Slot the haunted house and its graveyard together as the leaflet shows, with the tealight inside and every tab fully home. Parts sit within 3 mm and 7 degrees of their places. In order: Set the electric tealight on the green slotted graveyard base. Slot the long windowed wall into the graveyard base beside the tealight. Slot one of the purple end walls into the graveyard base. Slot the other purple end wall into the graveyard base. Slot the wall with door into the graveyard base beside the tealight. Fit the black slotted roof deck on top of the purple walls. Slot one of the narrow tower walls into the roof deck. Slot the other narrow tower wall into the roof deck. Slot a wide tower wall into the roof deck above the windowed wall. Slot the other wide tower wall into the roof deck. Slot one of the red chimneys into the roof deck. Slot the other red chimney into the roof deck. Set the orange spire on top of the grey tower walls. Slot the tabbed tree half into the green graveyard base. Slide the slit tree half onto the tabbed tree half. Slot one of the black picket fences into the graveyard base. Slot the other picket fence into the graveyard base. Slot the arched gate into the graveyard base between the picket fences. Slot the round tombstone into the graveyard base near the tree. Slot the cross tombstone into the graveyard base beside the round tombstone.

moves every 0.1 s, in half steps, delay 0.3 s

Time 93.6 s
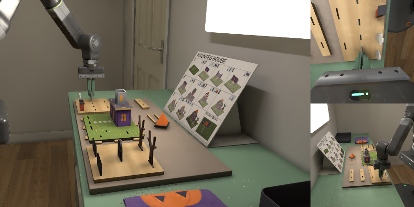C515 R430578569500600499405500469003e388444536

R533454431
R542454416
R547454409
R546454405
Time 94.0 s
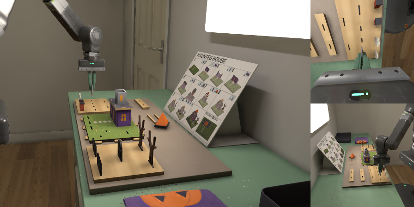C515 R433569564500600500405500469003e387439528

R546454405
R546456405
R546458405
R548460405
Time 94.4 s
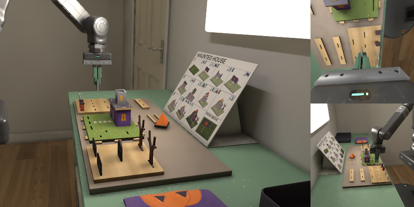C515 R442560545500600500405500469003e388433515

R548464405
R547468407
R545474410
R538482424
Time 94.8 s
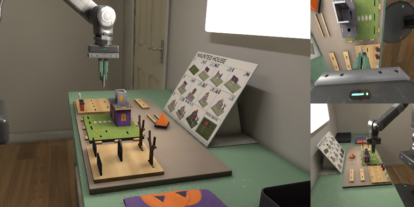C515 R452551525500600500405500469003e389429503

R529492440
R518506461
R511518477
R506538492
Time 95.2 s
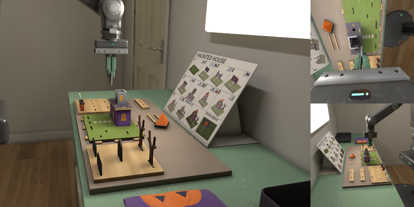C515 R462546506500600500405500469003e391428494

R504554499
R502552502
R502538502
R500524502
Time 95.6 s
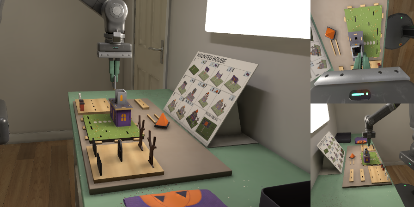C515 R465550500500600500405500469003e396430493

R498512500
hold
hold
hold
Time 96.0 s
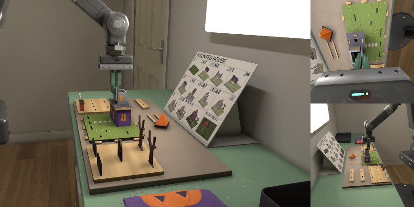C515 R466559501500600500405500469003e402433496

R498502500
R500504502
R500506502
R498506502
R498508500
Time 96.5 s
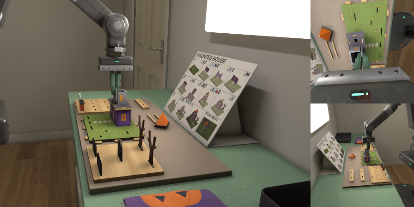C515 R466559501500600500405500469003e402434496

R498510498
R498510498
hold
hold
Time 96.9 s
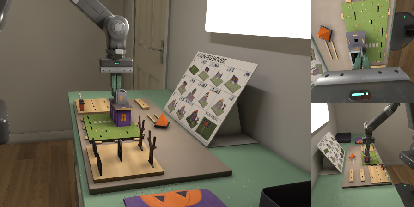C515 R466561501500600500405500469003e403435496

R498498500
hold
hold
hold
R498498498500500500513
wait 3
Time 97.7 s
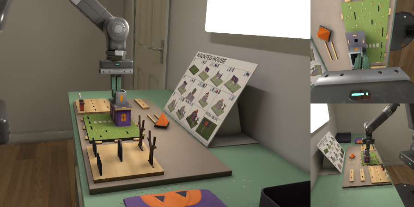C515 R466562501500600500405500469003e404435497

hold
hold
hold
hold
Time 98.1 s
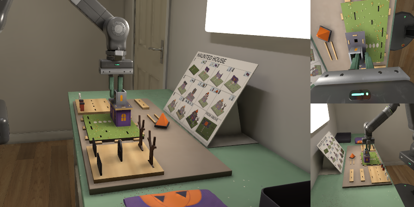C515 R466562501500600500405500469016e404435496

hold
hold
R498486500500500500512
R498472500
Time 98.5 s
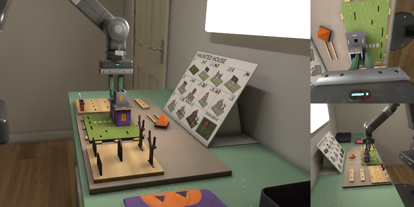C515 R466562501500600500405500469016e404435496

R498462500
R496460501
R489470507
R480484513
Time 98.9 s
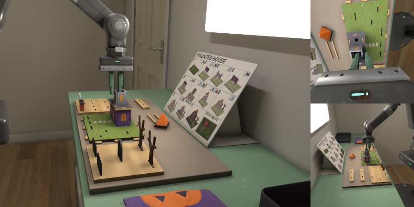C515 R466559501500600500405500469016e402434496

R463496525
R447506537
R435514546
R429522549
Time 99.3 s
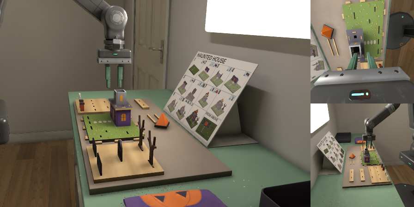C515 R464554503500600500405500469028e398431495

R428526551
R428530551
R428534551
R430536551
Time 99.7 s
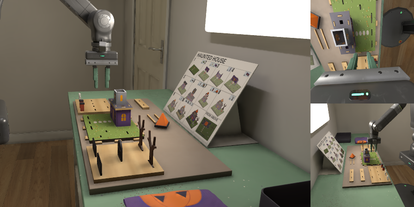C515 R450557513500600499405500469028e391429499

R440536542
R454536531
R470536519
R482536512
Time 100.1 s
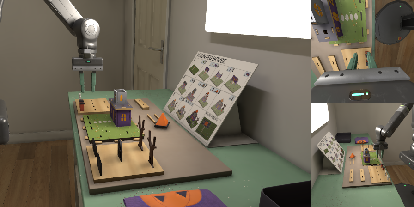C515 R435565524500600499405500469028e387429506

R493534506502500500500
R496532501
R498528498
R500524498
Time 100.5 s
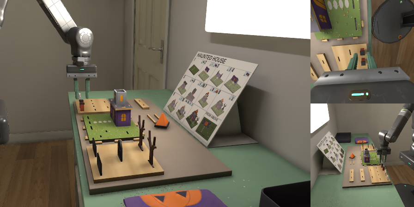C515 R430573529500600499405500469028e388432513

R500516498
R500510498
hold
hold
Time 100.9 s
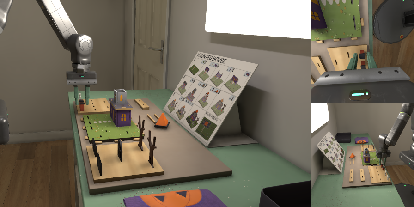C515 R430579529500600500405500469028e393435517

hold
R498498498500500500472
hold
hold
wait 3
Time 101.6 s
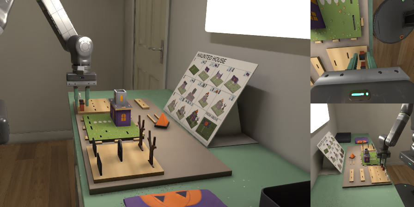C515 R430579529500600500405500469028e394436518

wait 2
R500484498
R500468498
R506456492
R519452483
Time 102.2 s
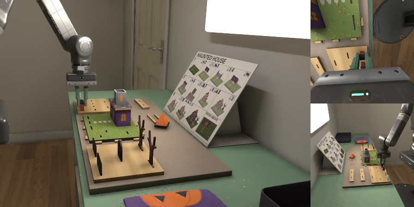C515 R430579529500600500405500469016e394436518

R536448469
R550444458
R560442447
R567442444
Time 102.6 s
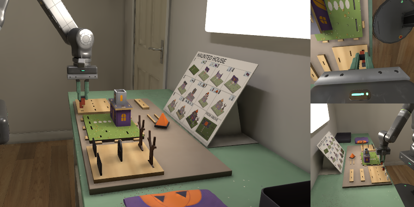C515 R431571527500600500405500469016e389432511

R571444441
R571446441
R569450441
R569456441
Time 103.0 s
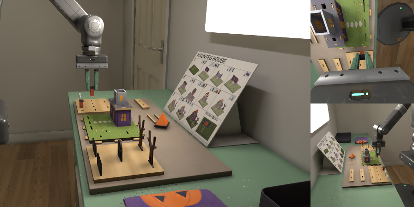C515 R444559517500600500405500469016e388428501

R569464441
R567474444
R557486452
R545496463
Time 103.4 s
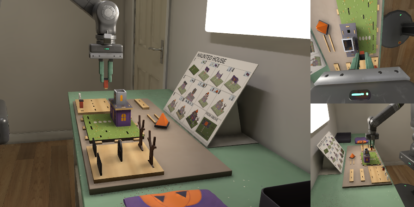C515 R459549504500600500405500469016e391428494

R528508477
R513522487
R505540495
R500554498
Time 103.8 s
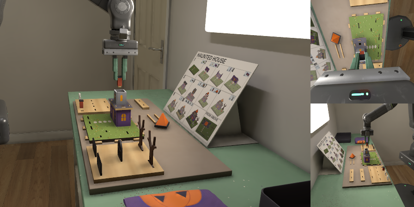C515 R471545493500600500405500469016e398431490

R498550500
R496538501
R496524501
R498512500
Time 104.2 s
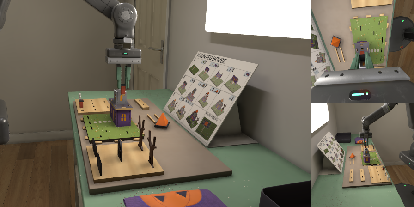C515 R474553492500600500405500469016e404434491

hold
hold
hold
hold
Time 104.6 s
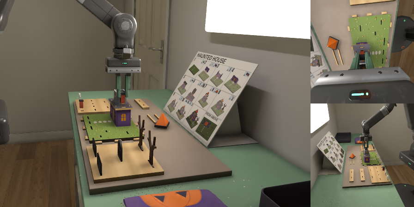C515 R474559492500600500405500469016e407436492

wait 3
R496500501
R497504503
R497506503
R496508501
R496508499
R498510498
